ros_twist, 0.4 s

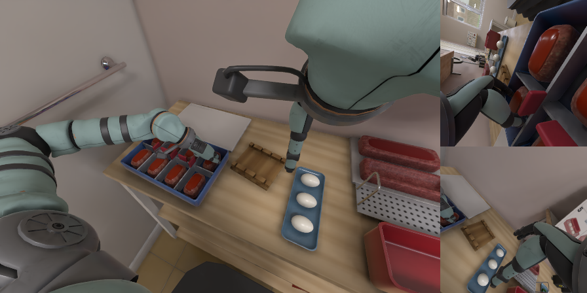R 342 23 302, 0 0 -100, 100 0 0, 81, tips 13 -10 103, 18 89 104, 3 90 105. L 435 242 33, 40 -2 -91, 5 100 0, 24, tips 12 -13 104, 13 -62 106, 5 -37 55. Base. Head 26 41. Camera 137 39 491, 59 33 -74, 43 -90 -6

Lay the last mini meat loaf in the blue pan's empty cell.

right_twist: {linear: {x: 0.000, y: 0.000, z: 0.000}, angular: {x: 0.00, y: 0.00, z: 0.00}}
right_gripper: {position: 0.081}
right_thumb: {thumb_x: 0.000, thumb_y: 0.000, thumb_z: 0.000}
right_index: {index_x: 0.000, index_y: 0.000, index_z: 0.000}
right_middle: {middle_x: 0.000, middle_y: 0.000, middle_z: 0.000}
left_twist: {linear: {x: -0.001, y: 0.000, z: 0.131}, angular: {x: 0.00, y: 0.00, z: 0.00}}
left_gripper: {position: 0.038}
left_thumb: {thumb_x: 0.000, thumb_y: 0.018, thumb_z: 0.000}
left_index: {index_x: 0.000, index_y: -0.026, index_z: -0.001}
left_middle: {middle_x: 0.000, middle_y: 0.001, middle_z: 0.013}
cmd_vel: {linear: {x: 0.000, y: 0.000}, angular: {z: 0.000}}
head: {pan: 0.00, tilt: 0.00}
